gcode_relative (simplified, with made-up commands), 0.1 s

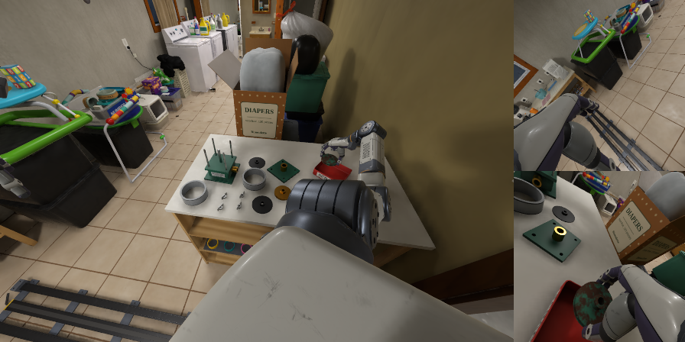R 116 -805 95, 1 1 -100, 95 -30 1, 71, tips 14 4 125, 24 90 126, 6 89 126, -10 43 56, -22 42 51. L 625 -6 405, 0 0 -100, -100 0 0, 96, tips 15 12 123, 21 -106 124, 4 -106 125, -13 -107 122, -28 -104 102. Base. Head -58 46. Camera 92 -70 660, 37 -59 -72, -85 -52 0

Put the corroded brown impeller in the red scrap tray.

T1 G91 G1 X-9.7 Y-5.8 Z-4.1 A0.0 B0.2 C-1.0 S55.7
T1 M100 (thumb) 1.6 -0.1 0.0
